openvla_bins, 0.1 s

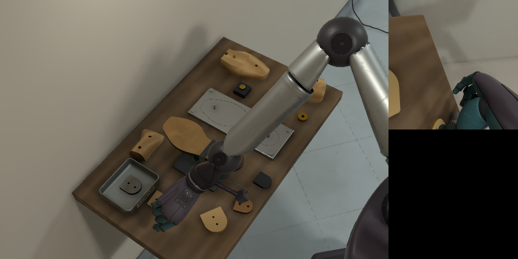R -73 209 1240, -47 28 84, -49 71 -51, 42, tips 15 7 124, 15 86 125, 6 44 74, -10 40 66, -21 39 60. Camera 1158, -5 -59 -80

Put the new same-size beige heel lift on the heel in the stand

126 125 131 122 138 123 117 128 127 128 128 130 128 128 128 128 128 128 128 128 128 128
